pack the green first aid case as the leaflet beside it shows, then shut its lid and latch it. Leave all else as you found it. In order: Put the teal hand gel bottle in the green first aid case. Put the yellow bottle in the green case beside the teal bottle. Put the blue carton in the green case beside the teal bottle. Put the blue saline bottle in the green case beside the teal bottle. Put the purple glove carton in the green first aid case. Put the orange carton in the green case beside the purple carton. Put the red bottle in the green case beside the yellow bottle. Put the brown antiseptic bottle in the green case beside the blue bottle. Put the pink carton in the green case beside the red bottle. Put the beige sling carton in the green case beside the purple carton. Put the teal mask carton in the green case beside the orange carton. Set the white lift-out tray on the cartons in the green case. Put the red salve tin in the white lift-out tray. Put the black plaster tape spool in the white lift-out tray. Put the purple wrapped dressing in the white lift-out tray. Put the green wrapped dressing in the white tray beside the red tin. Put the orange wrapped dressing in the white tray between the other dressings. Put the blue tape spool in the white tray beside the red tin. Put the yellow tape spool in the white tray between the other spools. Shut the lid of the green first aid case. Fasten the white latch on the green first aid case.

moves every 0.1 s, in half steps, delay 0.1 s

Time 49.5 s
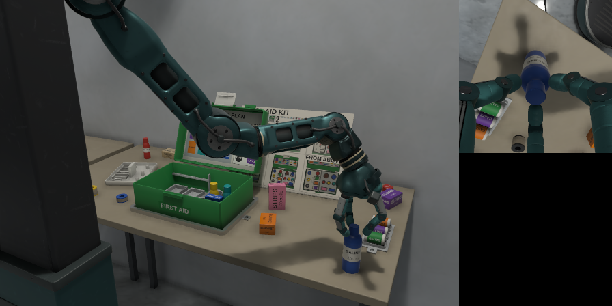C519 R570618452499600501412499547036t500473652i523513653m477513652e491555444

R500500500500500498500
hold
hold
Rt500502501i497498500m501499501
Rt500504501i495497500m503498501
Rt500504500
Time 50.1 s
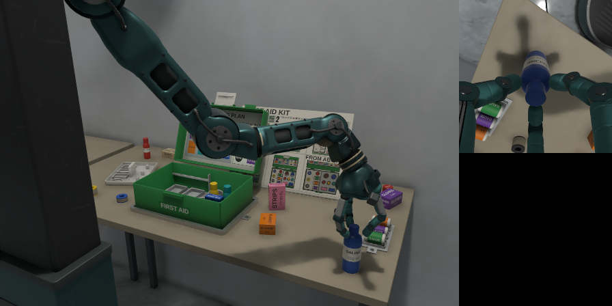C519 R571618452500600501412500547035t500474653i522513653m478513652e491555444

Rt500506500i495497500m505497500
Rt500506500i495497500m505497500
Rt500505500i495497500m505497500
Rt500506500i495497500m505497500
Rt500501499i498499499m502499499
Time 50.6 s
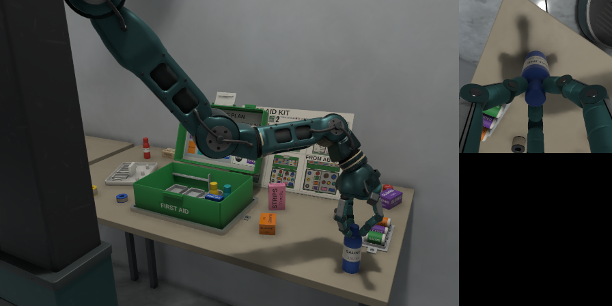C519 R570618452500600501412500547020t500482653i515509654m484509653e491555444

Rt500506497i492495496m507496496
Rt500510494i486492491m514492492
Rt500514493i482490489m517490490
hold
R500498500
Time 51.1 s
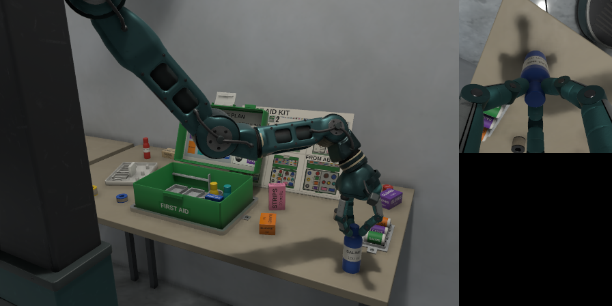C519 R570618452500600501412500547017t500483652i514508652m485509652e491555444

hold
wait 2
R500480500
R498462502
R493448509500498500500
R484444523500496500500
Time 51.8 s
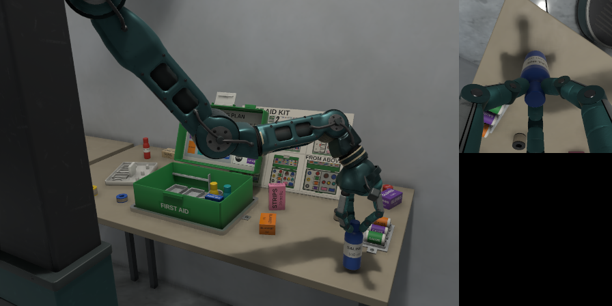C519 R570612453500600501412500547017t500483652i514508652m485509652e490555444

R466444549500488500500
R448450574500482502500
R435458591500474502500
R428464598500470502500
R426468602500466500500
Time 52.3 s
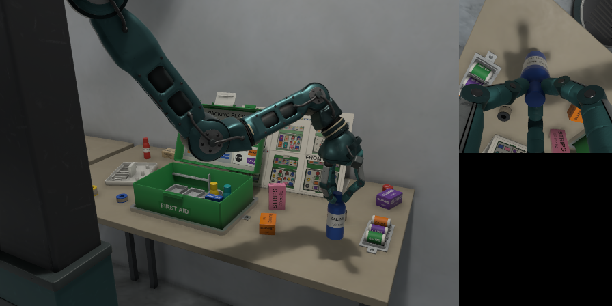C519 R559600469500600501406500533017t500483652i514508652m485509652e482559449

R426470602500464500500
R424474600500460502500
R424476600500458502500
R422476603502456502500
R422476601502456502500
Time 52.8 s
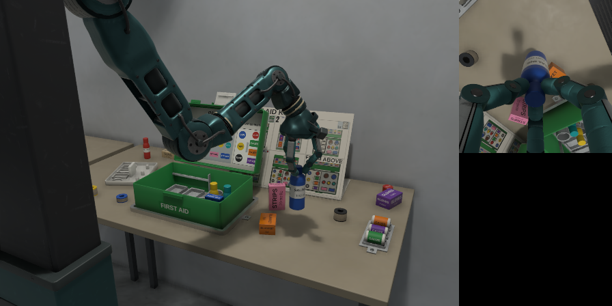C519 R539593496500600500400500499017t500483652i514508652m485509652e474561457

R422478599500452502500
R422478599500450500500
R420480601502450502500
R420482599502450502500
R421490595502450502500
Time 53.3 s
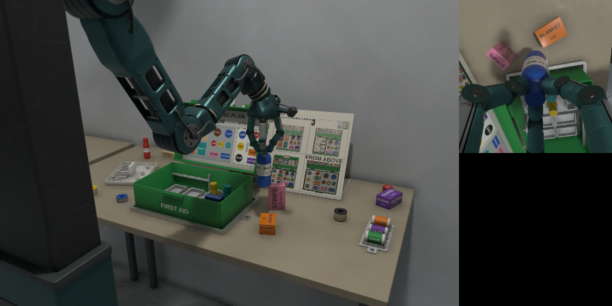C519 R518588522499600501410500457017t500483652i514508652m485509652e468559467

R424496590502452500500
R436508576502460500500
R453522557502472500500
R473544531500484502500
R490560510
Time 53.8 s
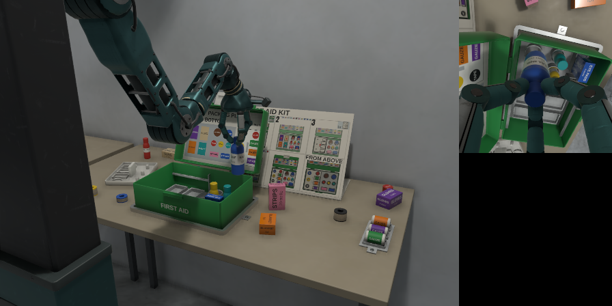C519 R502590541499600501430500428017t500483652i514508652m485509652e463557473

R500566500
R502560498
R500548498
R500536498
R500520500
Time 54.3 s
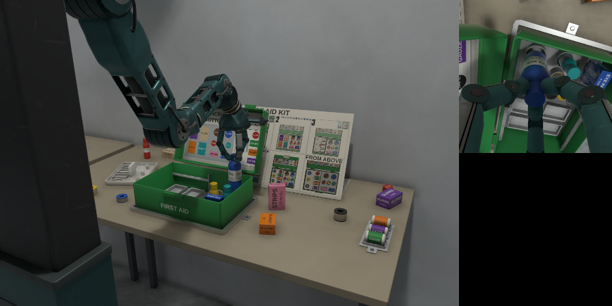C519 R502605542498600500431499427017t500483652i514508652m485509652e462559470

hold
hold
hold
R498504498
R496512499502498498500
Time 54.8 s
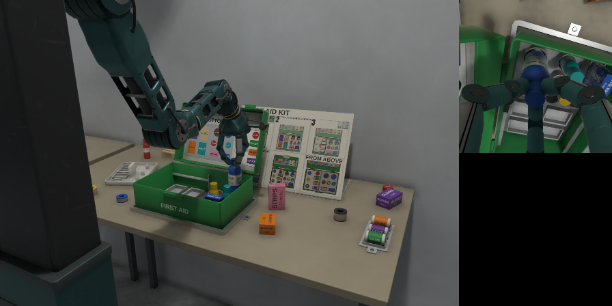C519 R502607542499600501431500427017t500483652i514508652m485509652e462559469

R496524499
R498532500
R500534500
R500528500i484490491m516489491
R500522500
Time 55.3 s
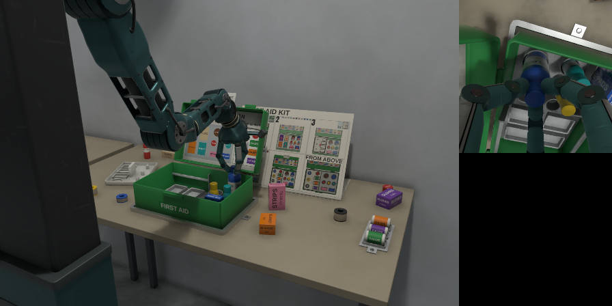C519 R501615542500600501432501427017t500483652i514508652m485509652e461560468

R500516500m516489490
hold
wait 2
R500500500t500506498i492495496m508494496
Rt500501500i499500500m501500500
Rt500499500i501500500m499500500
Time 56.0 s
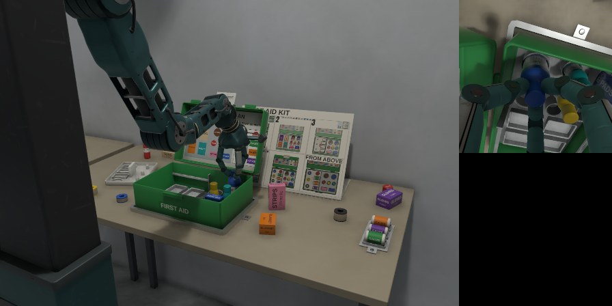C519 R501617542500600501432501427020t500482653i515509653m484509653e461560468

Rt500499500i501501500m499501500
Rt500498499i502501499m499501499
Rt500497499i502501499m498501499
Rt500496499i503502499m497502499
Rt500498500i502501500m498501500
Ri503502500
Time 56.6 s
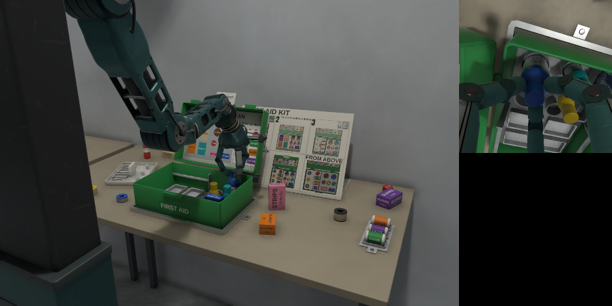C519 R501617542500600501432501427028t500477652i518511652m481511652e461560468

Rt500500501
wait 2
R500482500
R502464498
R507450495498504500500
R518446485498510502500
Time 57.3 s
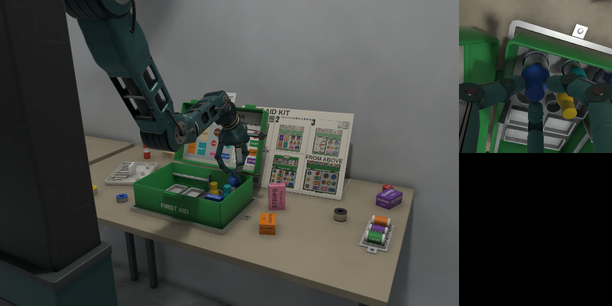C519 R501612541500600501432501427029t500477653i520512652m480511652e461560468

R541450468498524502500t500499500
R564458448496536503500
R581468431494546503500
R592476423494552501500
R597482418496554501500
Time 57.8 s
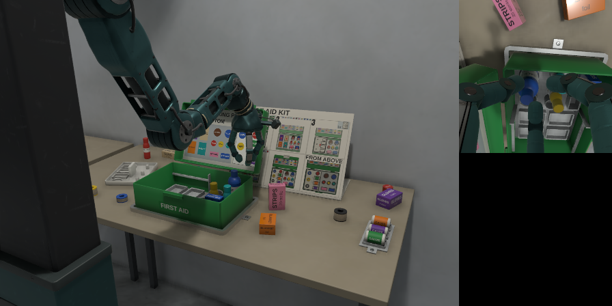C519 R516601529497600499414497449030t500476653i520512652m480511652e468559467

R597484418496554501500
R595488416496554501500
R595488416496552499500
R595488415498550498500
R595488415498546498500
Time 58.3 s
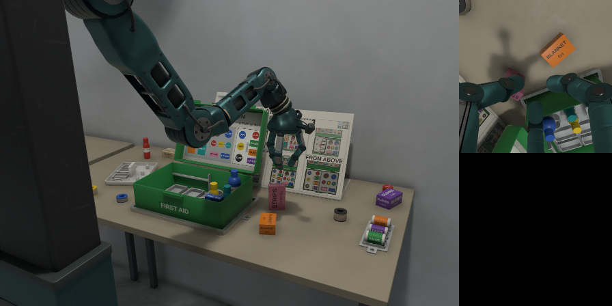C519 R541598508496600498400496495030t500476653i520512652m480511652e480555464

R592490413498544498500
R592488413498540498500
R592488413498538498500
R590488413499534496500
R582490421499530496500
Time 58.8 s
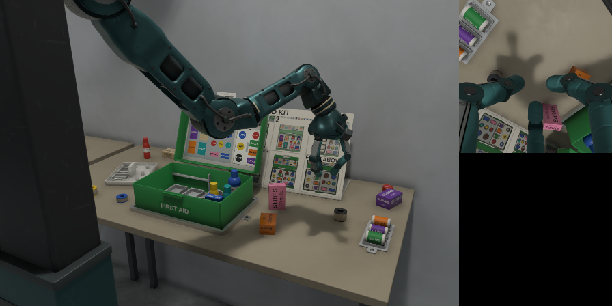C519 R565595485496600498405497532030t500476653i520512652m480511652e495547459

R571490429501524494500
R554492446501518494500
R534494464501512496500
R516496485
hold
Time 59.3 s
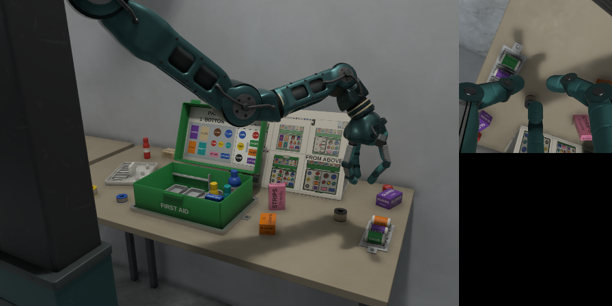C519 R580593470499600500413499548030t500476653i520512652m480511652e504541455

hold
hold
hold
hold
B505500500
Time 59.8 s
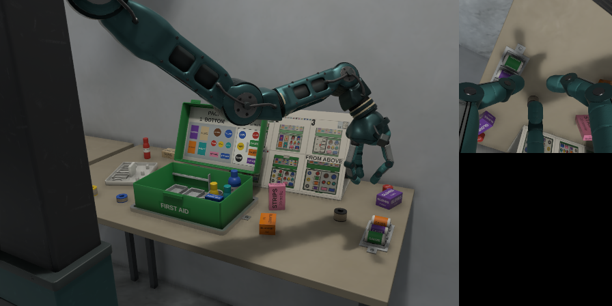C519 R580593471500600500412500548030t500476653i520512652m480511652e503541455

R500500500 B515500500
B527500500
B538500500
B547500500
B555500501
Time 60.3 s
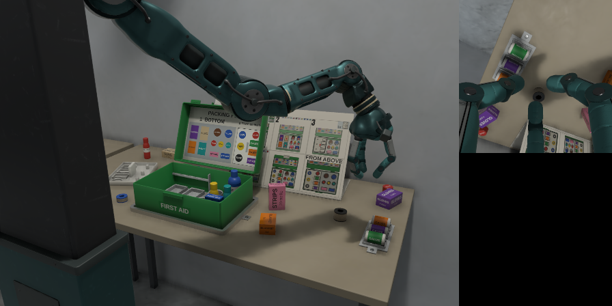C519 R587592483500600500412500548030t500476653i520512652m480511652e511541468

B561500501
B566500500
B569500500
B571500500
B570500501
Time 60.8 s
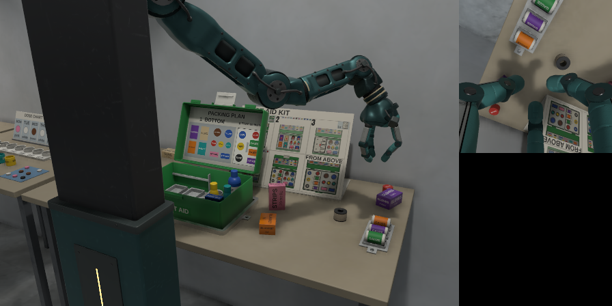C519 R603593514500600500412500548030t500476653i520512652m480511652e527541498

B568500500
B563500500
B557500500
B549500500
B540500500
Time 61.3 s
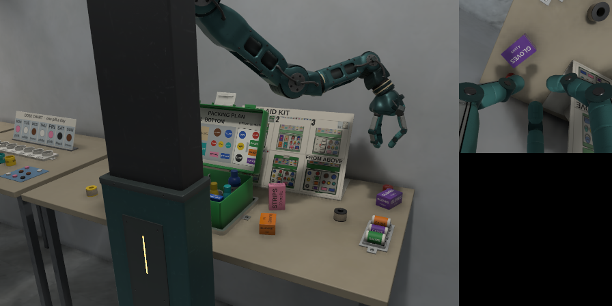C519 R619593542499600500412500548030t500476653i520512652m480511652e542541526

B530500500
B519500501
hold
hold
hold
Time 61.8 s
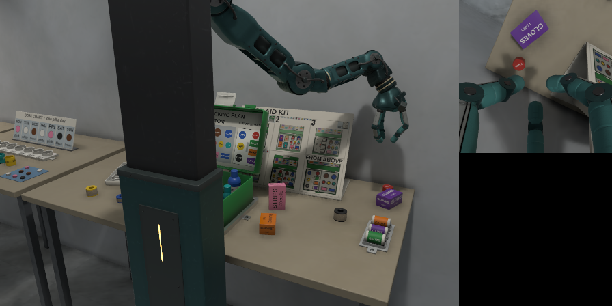C519 R623593550499600500412500548030t500476653i520512652m480511652e546541534

hold
hold
hold
hold
hold
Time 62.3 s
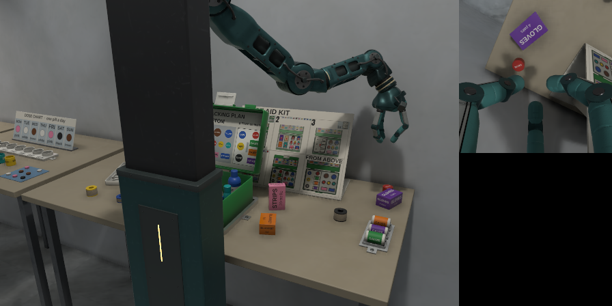C519 R623593550499600500412500548030t500476653i520512652m480511652e546541533

hold
hold
R500508500e500508500
R500520502e500520500
R500536502e500534500
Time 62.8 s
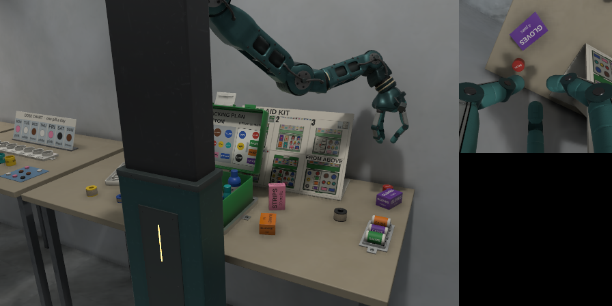C519 R622595549500600500412500548030t500476653i520512652m480511652e546543533

R500546500e500542500
R500556500e500546500
R500550498e500546500
R500548500e500546500
R500544500e500546500
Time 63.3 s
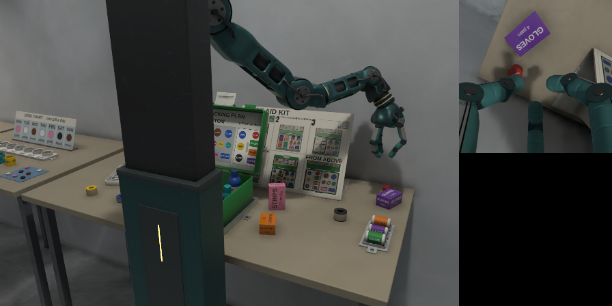C519 R622607549500600500412500548030t500476653i520512652m480511652e546554533

R500546500e500546500
R500542500e500546500
R500544500e500546500
R500544500e500546500
R500546500e500546500
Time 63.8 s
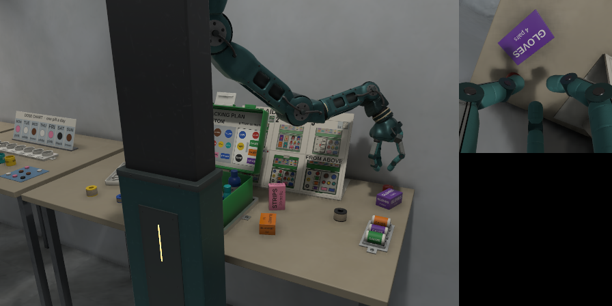C519 R622619549500600500412500548030t500476653i520512652m480511652e546566533

R500544500e500546500
R500534500e500544500
R500520500e500532500
hold
hold
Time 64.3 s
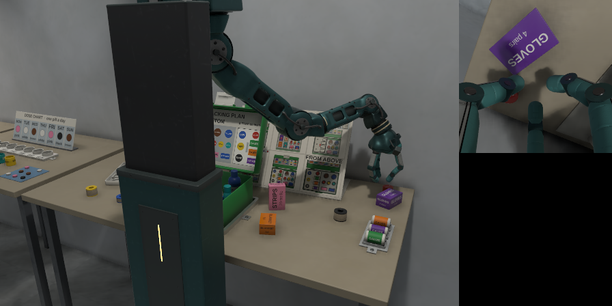C519 R623627549500600500412500548030t500476653i520512652m480511652e546575533

hold
R498502500
hold
R500500498500504500500t500496500i504502501m495503501
R501496492500512500500t500490500i509505501m490506501
R499490484500522500500t500485500i513508500m486508500
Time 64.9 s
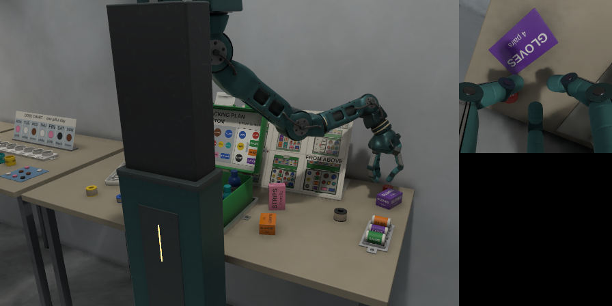C519 R622626549499600500414500551037t500473653i523513653m477513653e546575533

R500486476500534500500t500483500i516509500m484509500
R501486471500542500500t500487500
R501492471500542500500
R500502478498534500500
R500516488498518500500
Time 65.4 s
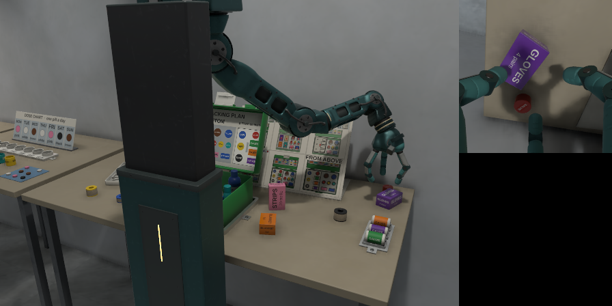C519 R622624542500600500435500576073t500455653i538522653m462522653e549572533

R499522496500506500500
hold
hold
hold
Rt500488500i494497500m506497500
hold
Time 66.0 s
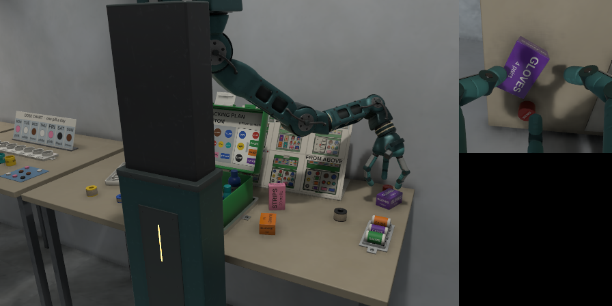C519 R622627542500600500437500578074t500453653i538522653m462522653e550572533

Rm506497500
Ri494497500m506497500
Ri494497500m506497500
Rt500499500i494497500m506497500
hold
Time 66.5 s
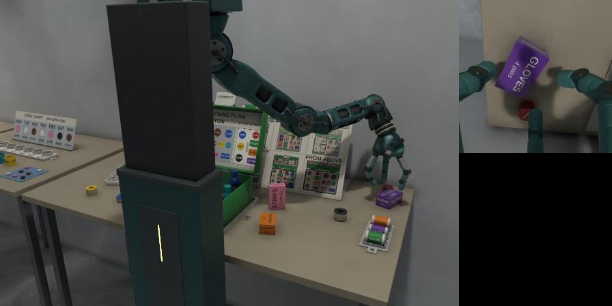C519 R622627542500600500437500578066t500443653i529517653m471517653e550572533

hold
hold
R500518498500500498500
R501536494
R501544494
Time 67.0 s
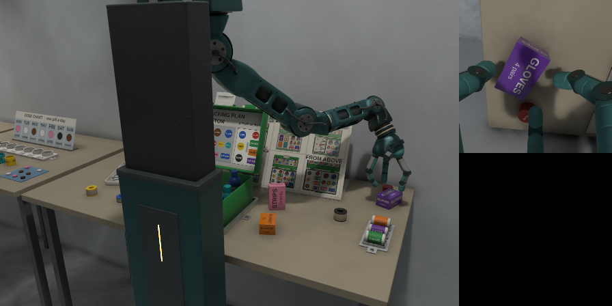C519 R622631541500600500437500578064t500442653i527516653m473516653e549572532

R502538498
R500530500
R500522502
R500512502
hold
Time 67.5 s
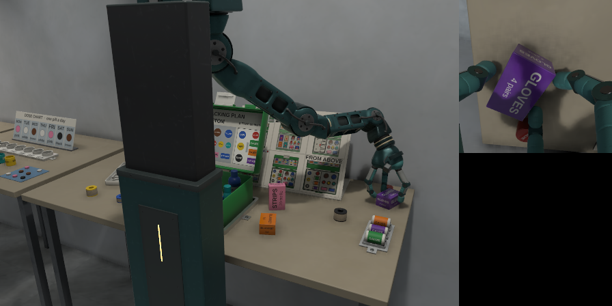C519 R623638541500600500437500578064t500442653i527516653m473516653e550571532

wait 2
Rt500510500i497498500m503498500
hold
Rt500510500i497498500
Rt500508500
Rt500509500
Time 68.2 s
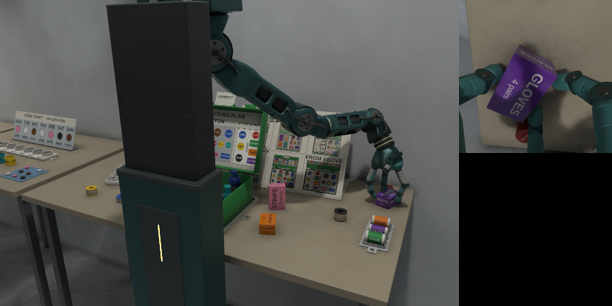C519 R623638541500600500437500578053t500452653i525514653m475514653e550572532

Rt500509499i498499499m502499499
Ri496498499m503498499
Ri495497499
Rm504498499
Ri495497498m505497498
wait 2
R500484500
R500464500
R500442500
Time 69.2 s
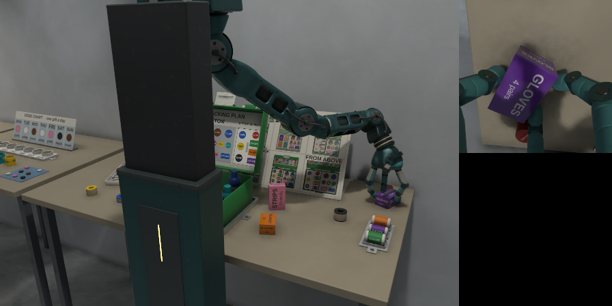C519 R623636541501600500437500578051t500454653i524514652m476514652e549572532

R501424504500498500500
R502402510500494500500
R500388514500490500500
R501380516500486500500
R501380518500482502500
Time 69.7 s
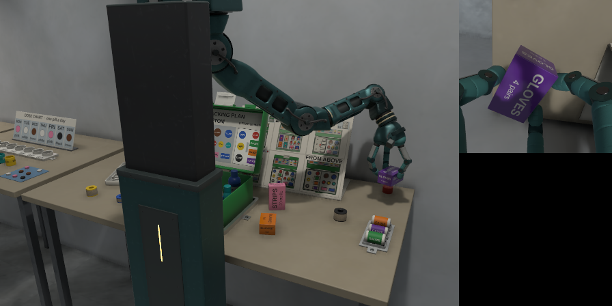C519 R623612543501600500433501574051t500454653i524514652m476514652e551570534

R501378520500476502500
R499380518500470500500
R499390518500470500500
R498406514500472500500
R500430512500476500500
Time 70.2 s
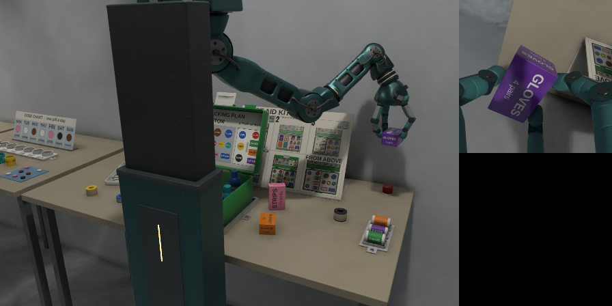C519 R623580548501600500416501555051t500454653i524514652m476514652e556559537

R499454508500484500500
R501476504500492500500
hold
hold
hold
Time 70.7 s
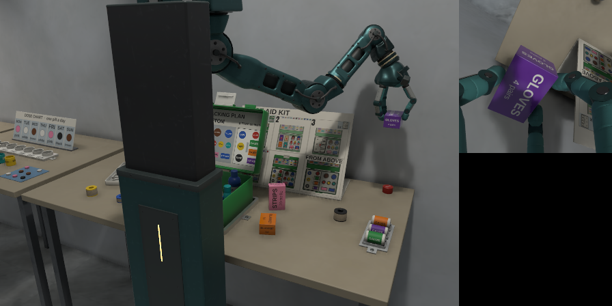C519 R623574549501600500412501548051t500454653i524514652m476514652e558556538

R498496500
R498486500e500488500
R500472500e500472500
R500460500e500458500
R500450500e500452502
R500446500e502450502
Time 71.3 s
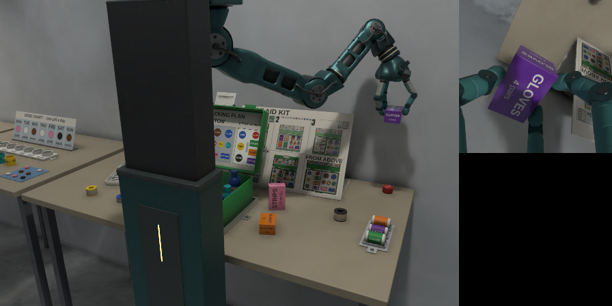C519 R623567549501600500412501548051t500454653i524514652m476514652e558548538

R500450500e502454502
R498456500e500458500
R498460500e498458500
R500456500e500456500
R500458500e500458500
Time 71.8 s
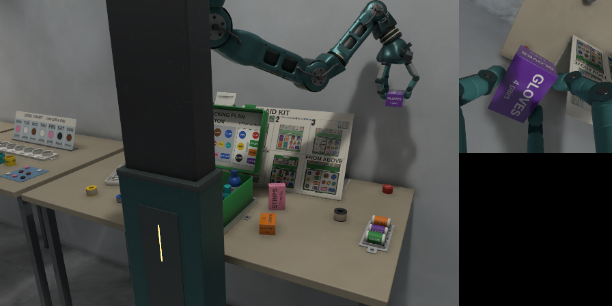C519 R623555549501600500412501548051t500454653i524514652m476514652e558537538

R500458500e500458500
R500458500e500458500
R500458500e500458500
R500458500e500458500
R500464500e498462500
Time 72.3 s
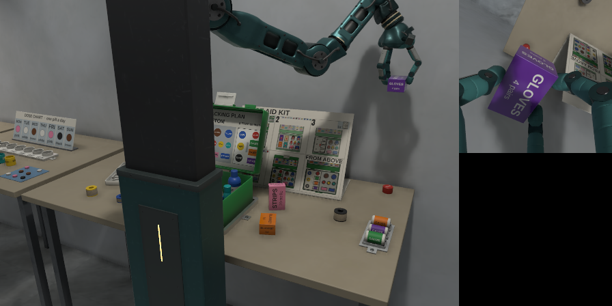C519 R623544549501600500412501548051t500454653i524514652m476514652e558526538

R500474500e496470499
hold
hold
hold
hold
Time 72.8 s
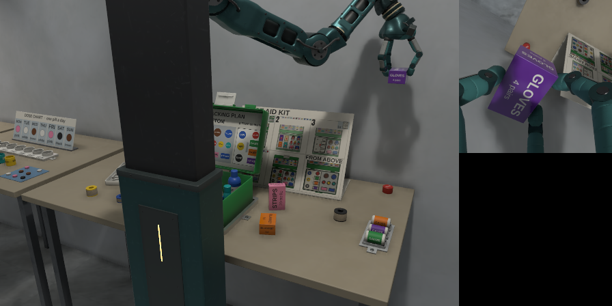C519 R623540549501600500412501548051t500454653i524514652m476514652e558522538

hold
B499500500
B494500500
B484500500
R497498496 B473500500
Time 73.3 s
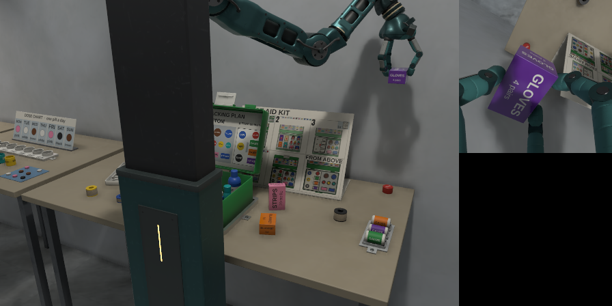C519 R622540548501600500412501548051t500454653i524514652m476514652e557522536

B462500500
B453500500
B444500500
B438500500
B434500500
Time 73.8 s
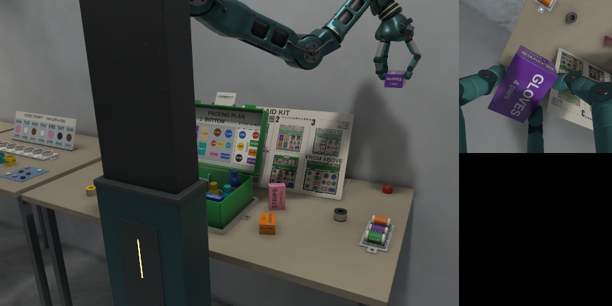C519 R611540528501600500412501548051t500454653i524514652m476514652e545522513

B431500500
B429500500
B430500500
B433500500
B438500500
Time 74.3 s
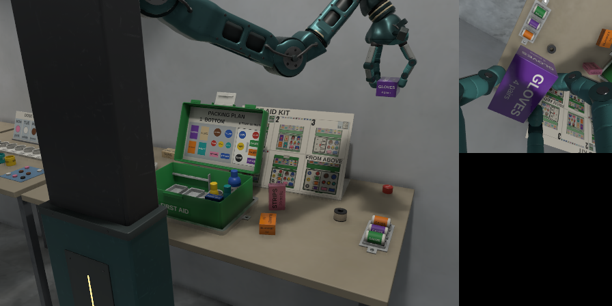C519 R594540496501600501412501548051t500454653i524514652m476514652e527522482

B444500500
B451500500
B460500500
B471500499
B481500499
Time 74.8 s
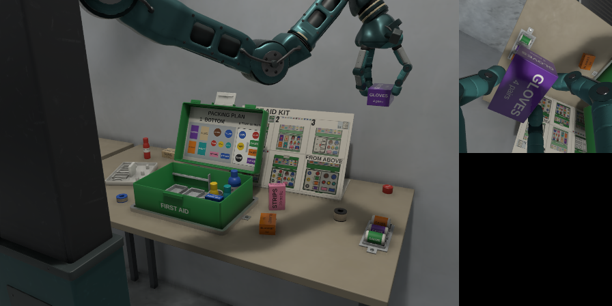C519 R581540473501600501412501548051t500454653i524514652m476514652e516522461

hold
hold
hold
hold
hold
